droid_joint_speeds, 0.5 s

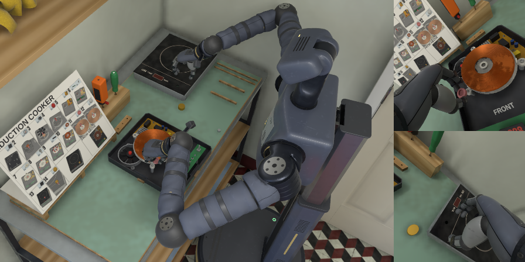R joints 68 79 -84 120 44 -58 65, 493 -362 964, 0 0 -100, 98 -18 1, 49, tips 15 14 124, 24 79 125, 6 79 125, -10 41 65, -22 40 59. L joints 63 37 -86 120 32 -78 72, 474 65 932, -1 1 -100, -97 24 1, 17, tips 15 -31 124, 24 -61 125, 6 -63 126, -10 -43 57, -22 -41 52. Torso joints 757. Base. Camera 209 910 2253, 9 -61 -79, -96 -25 8

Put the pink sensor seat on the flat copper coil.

[0.00, 0.00, 0.00, 0.00, 0.00, -0.01, 0.00, 0.49, 0.000, 0.000, 0.000, 0.000, 0.000, 0.000, 0.000, 0.000, 0.000, 0.000, 0.000, 0.000, 0.000, 0.000, 0.000, 0.06, -0.50, -0.03, -0.50, 0.02, 0.06, -0.08, 0.98, 0.000, 0.000, 0.000, 0.000, 0.000, 0.000, 0.000, 0.000, 0.000, 0.000, 0.000, 0.000, 0.000, 0.000, 0.000, 0.000, 0.000, 0.000, 0.000]
